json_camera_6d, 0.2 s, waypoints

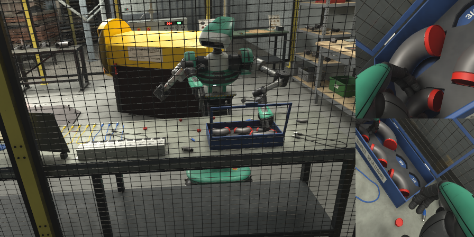R 132 -125 1819, 7 92 39, 44 33 -84, 43, tips 15 18 124, 24 76 126, 6 76 126, -10 40 66, -21 40 60. L 510 62 1735, 18 91 38, -3 -38 92, 37, tips 15 -23 124, 23 -76 125, 6 -73 125, -10 -41 65, -22 -39 59. Base. Camera 809, -6 -92 -40
{"right": {"position": [0.132, -0.125, 1.819], "rotation": [0.898, -0.230, 0.376, 0.435, 0.328, -0.839], "gripper": 0.043, "thumb": [0.015, 0.018, 0.124], "index": [0.024, 0.076, 0.126], "middle": [0.006, 0.076, 0.126], "ring": [-0.010, 0.040, 0.066], "little": [-0.021, 0.040, 0.060]}, "left": {"position": [0.510, 0.062, 1.735], "rotation": [-0.983, 0.175, 0.046, -0.025, -0.385, 0.923], "gripper": 0.037, "thumb": [0.015, -0.023, 0.124], "index": [0.023, -0.076, 0.125], "middle": [0.006, -0.073, 0.125], "ring": [-0.010, -0.041, 0.065], "little": [-0.022, -0.039, 0.059]}, "base": [0.000, 0.000, 0.000]}

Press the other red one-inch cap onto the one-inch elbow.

{"right": {"position": [0.132, -0.125, 1.819], "rotation": [0.898, -0.230, 0.376, 0.435, 0.328, -0.839], "gripper": 0.044, "thumb": [0.016, 0.018, 0.124], "index": [0.024, 0.077, 0.125], "middle": [0.006, 0.077, 0.125], "ring": [-0.010, 0.040, 0.065], "little": [-0.022, 0.040, 0.059]}, "left": {"position": [0.509, 0.058, 1.734], "rotation": [-0.983, 0.175, 0.046, -0.025, -0.385, 0.923], "gripper": 0.037, "thumb": [0.015, -0.020, 0.124], "index": [0.024, -0.074, 0.125], "middle": [0.007, -0.073, 0.125], "ring": [-0.010, -0.041, 0.066], "little": [-0.021, -0.039, 0.060]}, "base": [0.000, 0.000, 0.000]}
